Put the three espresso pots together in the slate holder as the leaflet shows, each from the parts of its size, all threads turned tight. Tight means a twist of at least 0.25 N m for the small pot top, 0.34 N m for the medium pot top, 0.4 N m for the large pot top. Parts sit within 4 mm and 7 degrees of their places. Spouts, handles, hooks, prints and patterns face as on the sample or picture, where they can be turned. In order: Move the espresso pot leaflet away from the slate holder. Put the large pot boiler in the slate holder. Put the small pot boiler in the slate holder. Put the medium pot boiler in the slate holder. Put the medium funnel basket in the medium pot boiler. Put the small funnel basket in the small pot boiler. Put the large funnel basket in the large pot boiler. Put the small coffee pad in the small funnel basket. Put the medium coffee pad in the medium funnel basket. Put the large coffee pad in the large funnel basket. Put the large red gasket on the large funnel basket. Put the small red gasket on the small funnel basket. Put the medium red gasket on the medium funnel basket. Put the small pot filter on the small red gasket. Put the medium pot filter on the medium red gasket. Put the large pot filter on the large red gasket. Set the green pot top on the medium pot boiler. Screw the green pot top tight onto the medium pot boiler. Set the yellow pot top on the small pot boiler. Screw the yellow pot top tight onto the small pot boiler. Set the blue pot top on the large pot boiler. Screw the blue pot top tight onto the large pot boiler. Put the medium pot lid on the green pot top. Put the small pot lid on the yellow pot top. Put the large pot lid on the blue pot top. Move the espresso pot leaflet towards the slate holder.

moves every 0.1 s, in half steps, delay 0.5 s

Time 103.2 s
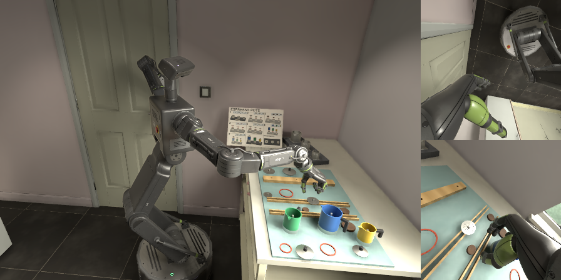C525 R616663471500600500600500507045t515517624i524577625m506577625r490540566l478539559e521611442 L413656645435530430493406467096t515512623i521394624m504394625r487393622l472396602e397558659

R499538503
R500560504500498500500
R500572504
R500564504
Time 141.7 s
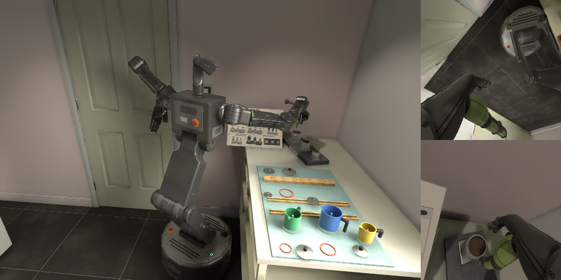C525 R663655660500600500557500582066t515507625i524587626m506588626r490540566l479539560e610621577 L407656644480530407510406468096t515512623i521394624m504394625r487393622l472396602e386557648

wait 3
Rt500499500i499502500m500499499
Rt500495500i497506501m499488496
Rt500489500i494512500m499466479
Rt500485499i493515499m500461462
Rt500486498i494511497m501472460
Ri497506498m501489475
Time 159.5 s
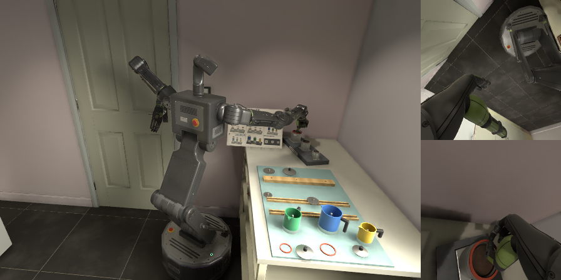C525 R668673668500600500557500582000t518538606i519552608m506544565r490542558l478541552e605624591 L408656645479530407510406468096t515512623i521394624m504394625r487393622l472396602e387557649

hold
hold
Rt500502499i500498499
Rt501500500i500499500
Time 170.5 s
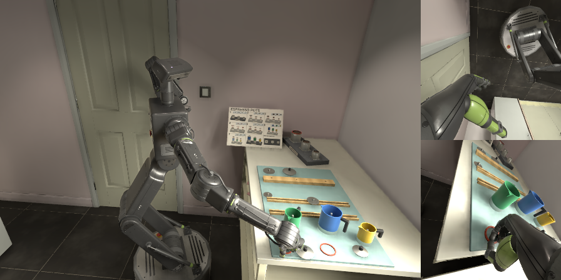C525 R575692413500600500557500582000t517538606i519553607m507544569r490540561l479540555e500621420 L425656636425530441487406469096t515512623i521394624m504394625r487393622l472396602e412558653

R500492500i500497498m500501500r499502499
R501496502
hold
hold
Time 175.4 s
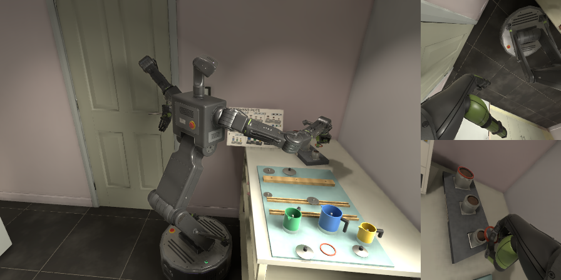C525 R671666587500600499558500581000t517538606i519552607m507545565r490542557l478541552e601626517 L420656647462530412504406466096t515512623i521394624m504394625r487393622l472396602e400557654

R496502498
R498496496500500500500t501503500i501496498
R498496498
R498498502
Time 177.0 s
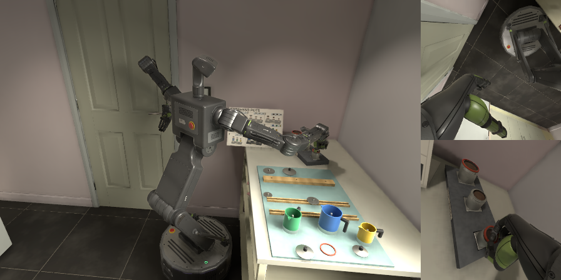C525 R671678590500600500557500582000t518538607i520552608m507545565r490542557l478541552e601631521 L420656647462530412504406466096t515512623i521394624m504394625r487393622l472396602e400558655

R500496498
R500494500
R500496500
R500500500
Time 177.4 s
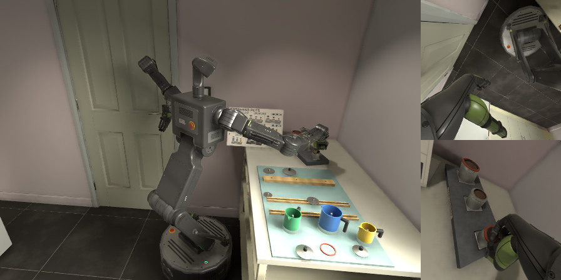C525 R671678590500600500558500582000t518538607i520552608m507545565r490542557l478541552e601631521 L420656647462530412504406466096t515512623i521394624m504394625r487393622l472396602e400558655

hold
hold
hold
hold
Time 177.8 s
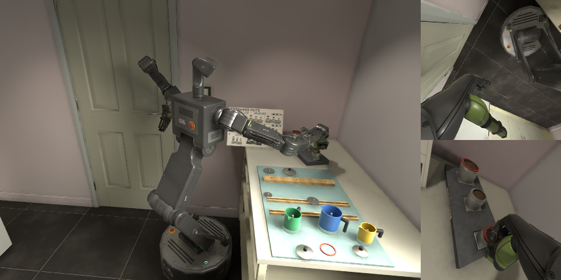C525 R671678590500600500557500582000t518538607i520552608m507545565r490542557l478541552e601631521 L420656647462530412504406466096t515512623i521394624m504394625r487393622l472396602e400558655

hold
R498498498
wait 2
R498496498
hold
Rt501503499i500497498
Rt500501499i500499499
Rt500499500i500501500
Rt500497500i500503500
Rt500494500i500506500
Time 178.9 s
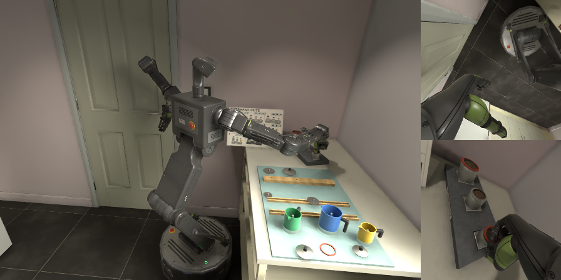C525 R671678590500600500557500582000t518538607i520552608m507545565r490542557l478541552e601631521 L420656647462530412504406466096t515512623i521394624m504394625r487393622l472396602e400558655

Rt500497500i499507500m500499504r500500503l500499503
Rm500500506r500500504l500499504
Rm500500506r500500504l500499503
Rt500499500i499502500m500499505r500500503
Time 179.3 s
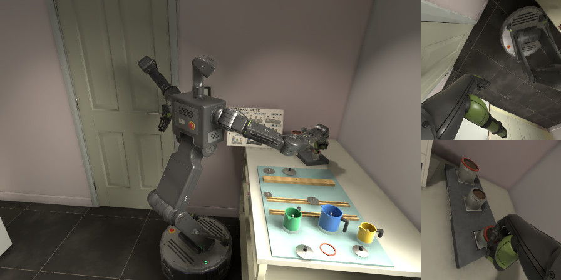C525 R671678590500600500557500582000t518537606i520553607m507545565r490542557l478541552e601631521 L420656647462530412504406466096t515512623i521394624m504394625r487393622l472396602e400558655

R500494498r500498504l501500502
R500490498m499499502r500498504
R498476498
R495462492500502500500l500500502
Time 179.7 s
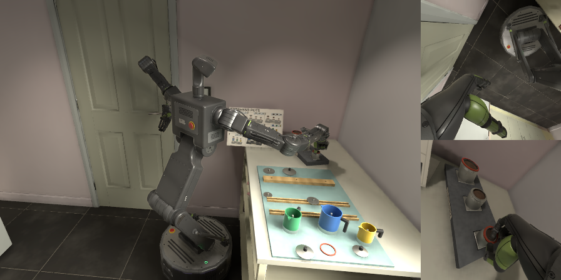C525 R671678590500600500557500582003t518534606i519560608m507544569r490542560l478540555e601631521 L420656647462530412504406466096t515512623i521394624m504394625r487393622l472396602e400558655

R490456475500510500500
R484460455500520500500
R480476434500528500500
R475490424500534502500
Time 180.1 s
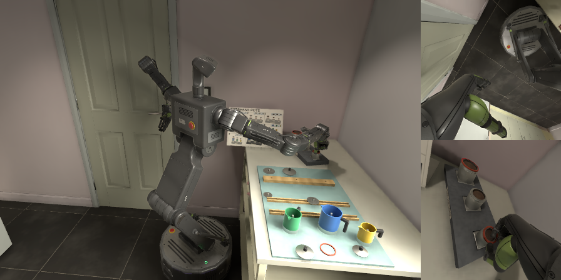C525 R671677589500600500557500582004t517533606i518561608m506543573r490540565l479540558e601630521 L420656647462530412504406466096t515512623i521394624m504394625r487393622l472396602e400558655

R473496420500536502500
R473498420500536500500
R473498420500536500500
R473498422500536502500
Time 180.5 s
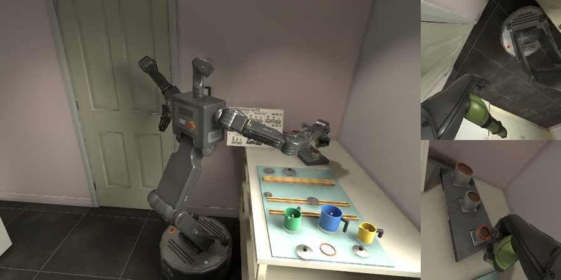C525 R669669583500600500566500575005t517533606i518561608m506543574r490540566l478540559e598625510 L420656647462530412504406466096t515512623i521394624m504394625r487393622l472396602e400558655

R475498422500536502500
R475498422500536502500
R475498420500536502500
R475496420500536502500e463444471
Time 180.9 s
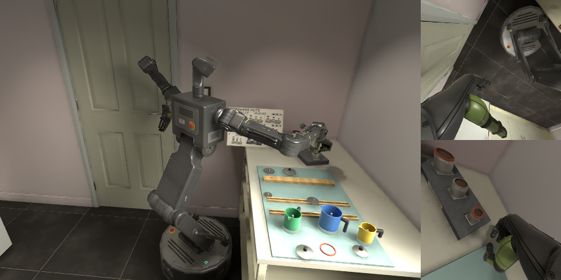C525 R663668565501600500584499554005t517533606i518561608m506543574r490540566l478540559e591615494 L420656647462530412504406466096t515512623i521394624m504394625r487393622l472396602e400558655

R475498422500536500500
R475498422500536500500
R475498420498536502500
R475498422498536502500
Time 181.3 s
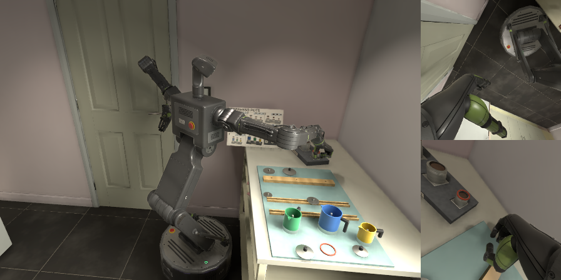C525 R658668547500600500596500529005t517533606i518561608m506543574r490540566l478540559e582601484 L420656647462530412504406466096t515512623i521394624m504394625r487393622l472396602e400558655

R475498422500536502500
R475498422500536500500
R475498422498536500500
R475498422498536502500
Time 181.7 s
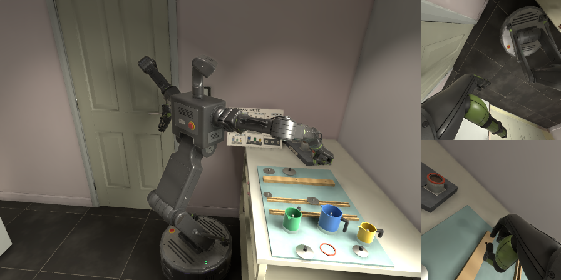C525 R652668529501600501600499502005t517533606i518561608m506543574r490540566l478540559e574590480 L420656647462530412504406466096t515512623i521394624m504394625r487393622l472396602e400558655

R477496422500536502500
R477496422500534500500
R477496422498534500500
R477498422498536500500
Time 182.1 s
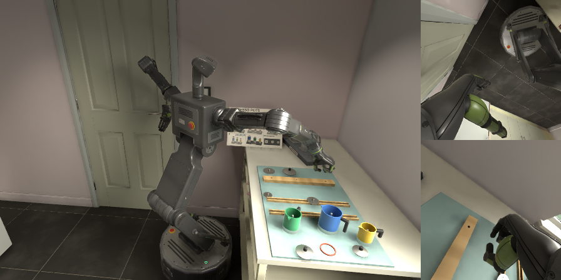C525 R646668511500600501597500475005t517533606i518561608m506543574r490540566l478540559e567582477 L420656647462530412504406466096t515512623i521394624m504394625r487393622l472396602e400558655

R477498422500536500500
R477498422500536500500
R475498422498536502500
R475498422498536502500
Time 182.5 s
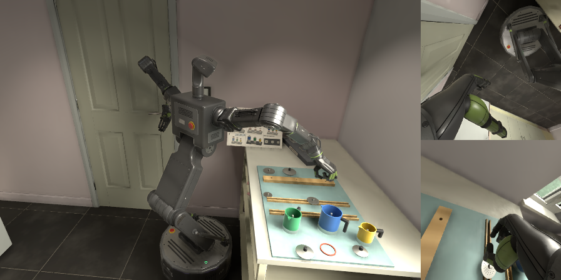C525 R641667493500600501586500450005t517533606i518561608m506543574r490540566l478540559e561577476 L419656646462530412504406466096t515512623i521394624m504394625r487393622l472396602e400558655

R477496422500536500500
R477496422500536500500
R477498422498536500500
R477498422498536502500
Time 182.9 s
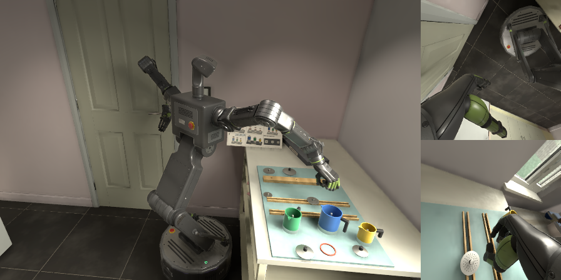C525 R635667475501600501569500428005t517533606i518561608m506543574r490540566l478540559e558575475 L419656646462530412504406466096t515512623i521394624m504394625r487393622l472396602e400558655

R477498424500536502500
R477496424500536500500e499514492
R475496422498536500500
R475498422498536500500
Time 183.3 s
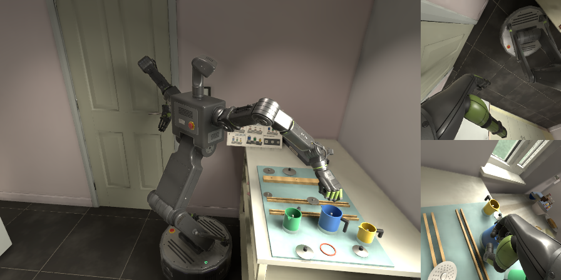C525 R630667457500600501546500411005t517533606i518561608m506543574r490540566l478540559e556574475 L419656646462530412504406466096t515512623i521394624m504394625r487393622l472396602e400558655

R477500424498536500500
R479506424500534500500
R480522430500532500500
R480542438498530502500
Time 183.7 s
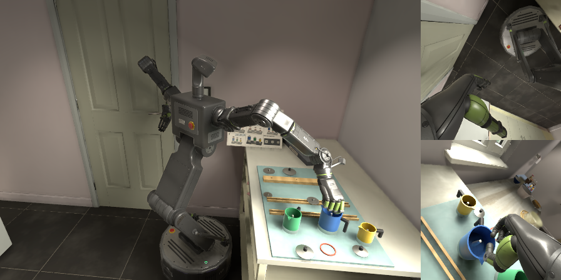C525 R624667440500600501520501402005t517533606i518561608m506543574r490540566l478540559e556576474 L419656646462530412504406466096t515512623i521394624m504394625r487393622l472396602e400557655

R483562449498524502500
R487572463498518500500
R492558475498512500500
R495536484498508500500
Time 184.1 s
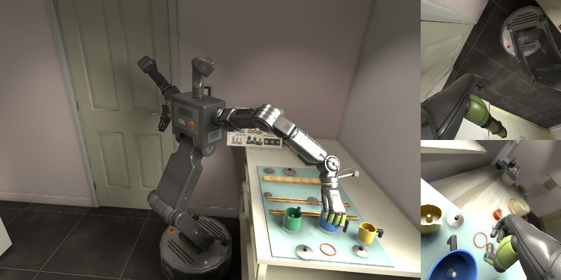C525 R619668422501600501494501400005t517533606i518561608m506543574r490540566l478540559e560583473 L419656646462530412504406466096t515512623i521394624m504394625r487393622l472396602e400558655

R497516494
hold
hold
hold
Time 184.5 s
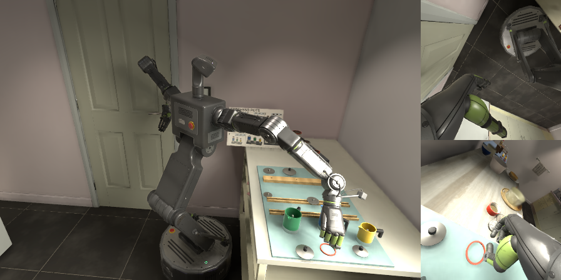C525 R615683412500600501477501403005t517533606i518561608m506543574r490540566l478540559e568595474 L420656646462530412504406466096t515512623i521394624m504394625r487393622l472396602e400558655

hold
hold
R500496504
R501496506
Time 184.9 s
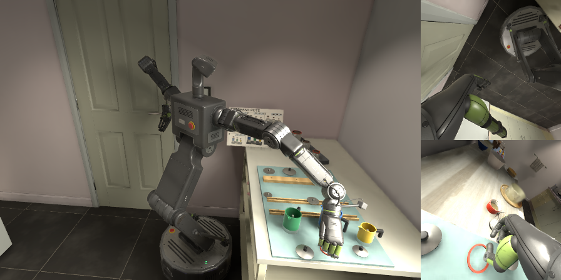C525 R615686410500600500475500403005t517533606i518561608m506543574r490540566l478540559e569598474 L419656646462530412504406466096t515512623i521394624m504394625r487393622l472396602e400558655

hold
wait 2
R501508508
R499518514
R499522512
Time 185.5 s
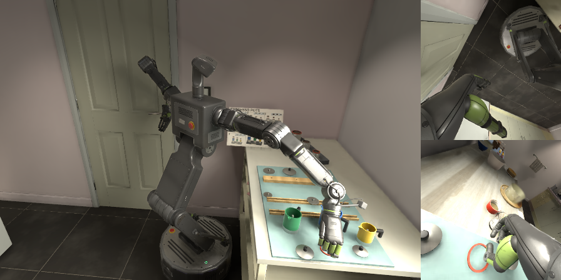C525 R615686410500600500475500403005t517533606i518561608m506543574r490540566l478540559e569597474 L419656646462530412504406466096t515512623i521394624m504394625r487393622l472396602e400558655

R500520504
R500520502
R500516504
R500508504
hold
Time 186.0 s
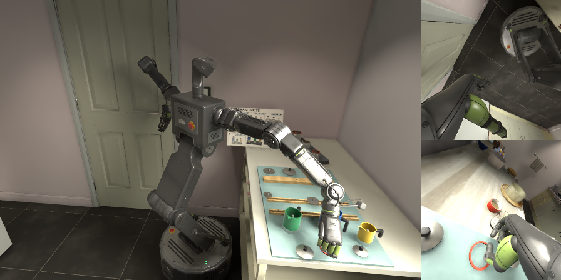C525 R615689412500600500475500403005t517533606i518561608m506543574r490540566l478540559e570599475 L419656646462530412504406466096t515512623i521394624m504394625r487393622l472396602e400558655

hold
Rt500505500i500496501
hold
Ri501495500m500501501
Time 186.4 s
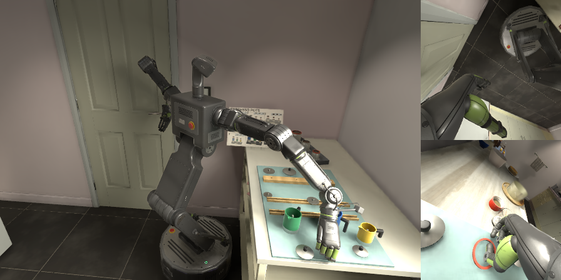C525 R615694412500600500475500403005t517533606i518561608m506543574r490540566l478540559e572601476 L420656646462530412504406466096t515512623i521394624m504394625r487393622l472396602e400557655

Ri501495500
Ri501495500
Rt500501500i500495500
Rt500502500i500496500
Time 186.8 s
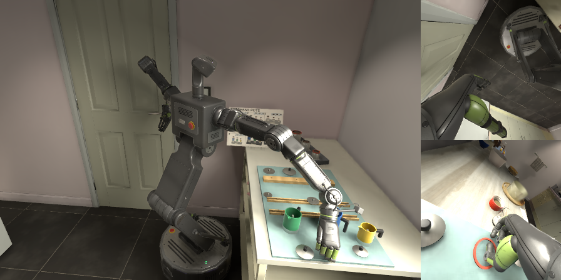C525 R615693412500600500475500403000t517536606i518559608m506543573r490540566l478540559e572601476 L419656646462530412504406466096t515512623i521394624m504394625r487393622l472396602e400557655

Rt500504500
Rt500501499i500498499m500500499
Rt501503497i501496497m500500497r500500497l501500498
Rm500500497
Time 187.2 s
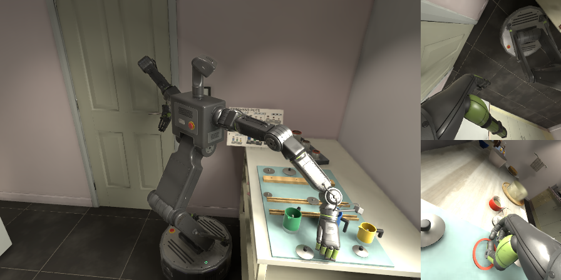C525 R615693412500600500475500403000t517538607i519554608m506544574r490540566l478540559e572601476 L419656646462530412504406466096t515512623i521394624m504394625r487393622l472396602e400558655

R500494502t501504498i501495498m500500497r500500497l501500497
R500490502m500500497r500500497
R500484500m500500497l500500498
R500480502m500500497r500500497l500500498
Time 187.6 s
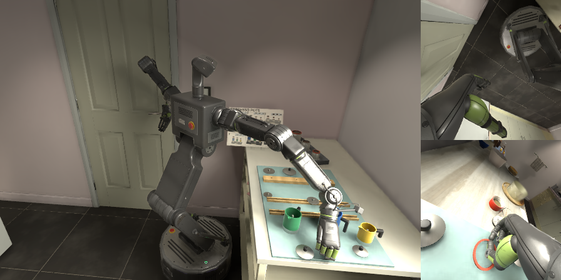C525 R615693412500600500475500403000t517538606i519553608m506544573r490540565l478540559e572601476 L419656646462530412504406466096t515512623i521394624m504394625r487393622l472396602e400558655

R500478502
R498478502m500500497r500501498l501501498
R500478502
R500480504
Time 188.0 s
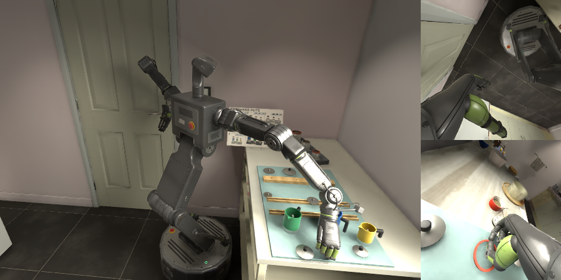C525 R615692412500600500475500403000t518538607i519552608m506544569r490540561l479540556e572600476 L420656646462530412504406466096t515512623i521394624m504394625r487393622l472396602e400558655

R500486504m500501499r500501499l500501499
hold
hold
hold
